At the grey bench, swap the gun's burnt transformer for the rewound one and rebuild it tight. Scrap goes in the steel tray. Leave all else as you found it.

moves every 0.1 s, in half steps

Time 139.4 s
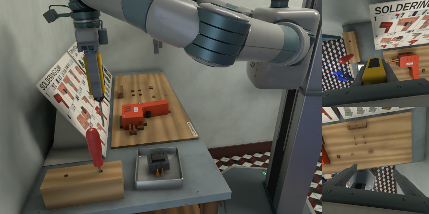C525 R500564567500600500513500599128e552503634 L458558404501600501483499598042e531514366

L436482369
L438484371
L444496375
L453514388496502502500
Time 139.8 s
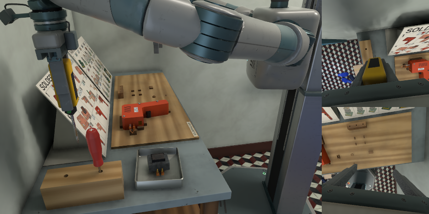C525 R500564566500600500513500599128e552503634 L447556380501600502483498599042e528513370

L468542420
L482562455
L493550482
L500524494
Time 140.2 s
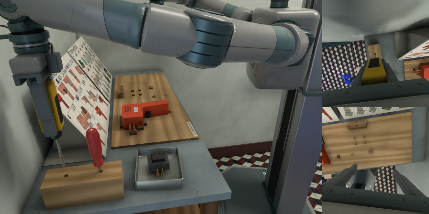C525 R500564566500600500513500599128e552503634 L443566369501600500484500599042e526517371

L502502502500500502500
hold
hold
hold
